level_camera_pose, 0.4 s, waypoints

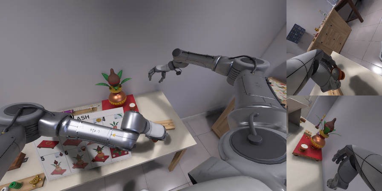R 92 475 698, -27 96 11, -95 -28 16, 60, tips 12 13 134, 25 88 136, 6 89 136, -12 90 131. L 66 569 289, 2 96 29, -100 0 7, 40, tips 14 -22 134, 25 -77 136, 6 -78 135, -11 -71 131. Base. Head -26 42. Camera 1397, 0 67 74, 100 0 0
R523619424473596511405472516060t500500500i500500500m500500500r500500500 L517642322502596529400500507040t500500500i500500500m500500500r500500500 B500500500 E500500

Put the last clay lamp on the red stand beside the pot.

L503615347502596529400499509025t501486497i499508499m500505499 E501500
